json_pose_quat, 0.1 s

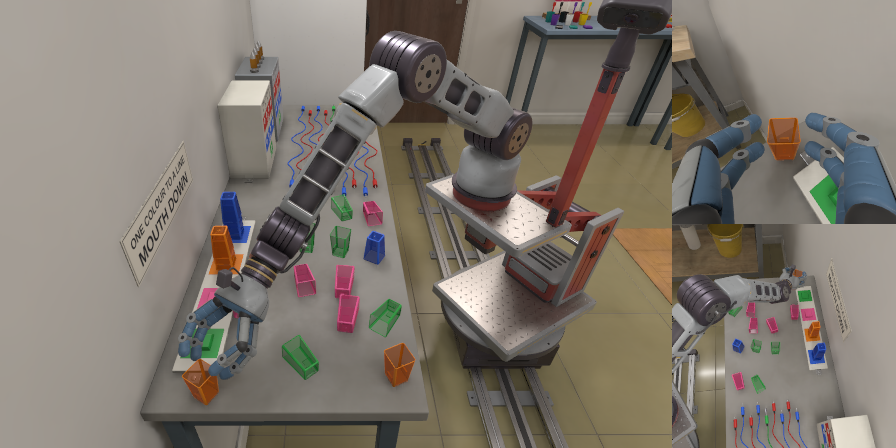R 1130 198 76, 78 42 -46, 47 -88 0, 49, tips 18 -32 147, 18 32 147, -18 33 147, -18 -32 147. Base. Camera 1152 667 680, -39 -69 -61, -87 50 0
{"arm": {"position": [1.130, 0.198, 0.076], "rotation": [0.127, -0.830, -0.208, -0.502], "gripper": 0.049, "thumb": [0.018, -0.032, 0.147], "index": [0.018, 0.032, 0.147], "middle": [-0.018, 0.033, 0.147], "ring": [-0.018, -0.032, 0.147]}, "base": [0.000, 0.000, 0.000]}

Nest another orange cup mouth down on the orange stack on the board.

{"arm": {"position": [1.136, 0.202, 0.056], "gripper": 0.038, "thumb": [0.018, -0.027, 0.147], "index": [0.018, 0.026, 0.147], "middle": [-0.018, 0.027, 0.147], "ring": [-0.018, -0.026, 0.147]}}
